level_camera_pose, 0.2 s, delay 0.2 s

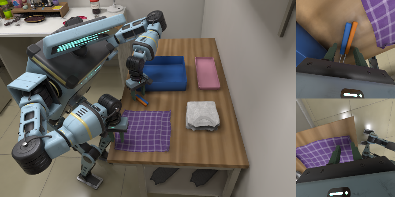R -176 820 652, 1 100 0, -100 1 9, 32. L -95 846 969, 0 100 0, -77 0 -64, 52. Base. Camera 874, -3 67 74, 100 5 0
R456705413501600500400501509032 L476711492500600500423500436052 B500500500

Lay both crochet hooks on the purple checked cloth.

L476715492500600500423500436052
